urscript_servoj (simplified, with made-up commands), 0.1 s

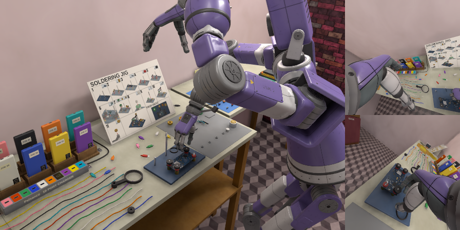R joints 95 49 -106 116 54 -34 21, 412 -66 54, 0 0 -100, 50 87 0, 39, tips 15 20 125, 24 78 126, 6 72 125, -10 40 66. L joints 138 34 -63 98 -97 111 -120, 464 110 541, 0 0 -100, -100 0 0, 96, tips 15 12 123, 21 -106 124, 4 -106 125, -13 -107 122. Torso joints 465. Base. Camera 281 1041 877, 14 -84 -52, -98 -19 3
right: servoj([1.6595, 0.8577, -1.8441, 2.0203, 0.9351, -0.5977, 0.3596])
right: rq_move(151)
right: set_thumb([0.015, 0.020, 0.125])
right: set_index([0.024, 0.078, 0.126])
right: set_middle([0.006, 0.072, 0.125])
right: set_ring([-0.010, 0.040, 0.066])
left: servoj([2.4013, 0.5980, -1.1056, 1.7123, -1.6913, 1.9360, -2.0869])
left: rq_move(0)
left: set_thumb([0.015, 0.012, 0.123])
left: set_index([0.021, -0.106, 0.124])
left: set_middle([0.004, -0.106, 0.125])
left: set_ring([-0.013, -0.107, 0.122])
set_torso([0.465])
set_base([0.000, 0.000, 0.0000])

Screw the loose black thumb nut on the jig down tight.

right: servoj([1.6438, 0.7537, -1.8085, 1.9659, 0.9169, -0.6413, 0.4107])
right: rq_move(156)
right: set_thumb([0.016, 0.021, 0.124])
right: set_index([0.023, 0.071, 0.126])
right: set_middle([0.006, 0.073, 0.125])
set_base([0.000, 0.000, 0.0001])
